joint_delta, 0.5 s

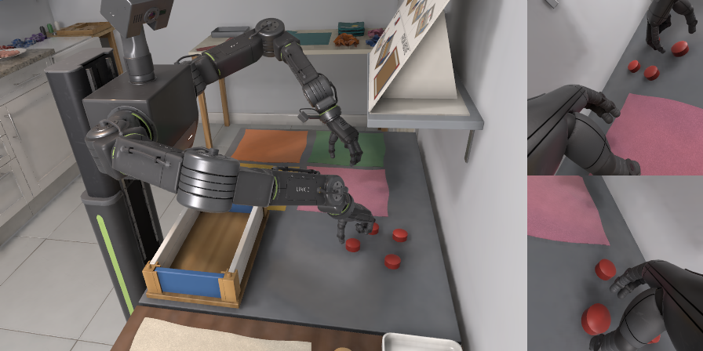R joints 99 34 -123 92 79 -27 28, 580 -94 41, 0 1 -100, 76 65 0, 56, tips 12 5 105, 20 73 106, 6 74 105, -8 34 56, -18 33 51. L joints 112 46 -123 110 73 -39 43, 540 140 122, 0 1 -100, -86 51 0, 56, tips 12 -5 104, 20 -73 105, 6 -74 105, -8 -34 55, -18 -33 50. Torso joints 646. Base. Camera 581 -908 713, -22 82 -52, 97 21 -7

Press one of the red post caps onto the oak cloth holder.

R481484481483463520536501t500500500i500500500m500501500r500499499l500500500 L500500500500501500500501t500500500i500500500m500500500l500500500 B500500500
